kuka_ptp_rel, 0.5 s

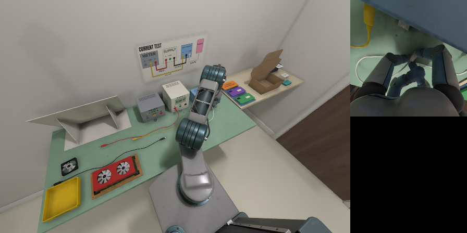R joints 21 31 52 71 8 62 54, 474 -441 25, -12 4 -99, -39 -92 1, 5, tips 0 -11 159, 36 0 157, 0 13 158, 24 0 99. Torso joints 590. Base. Head -28 51. Camera 7 128 736, 55 -29 -78, -46 -89 0

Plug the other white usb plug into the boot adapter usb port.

GRIP(0.0)
SET_thumb({thumb_x 0.0, thumb_y 6.6, thumb_z -5.3})
SET_index({index_x -1.5, index_y -1.0, index_z 0.5})
SET_middle({middle_x 1.0, middle_y -2.1, middle_z -1.4})
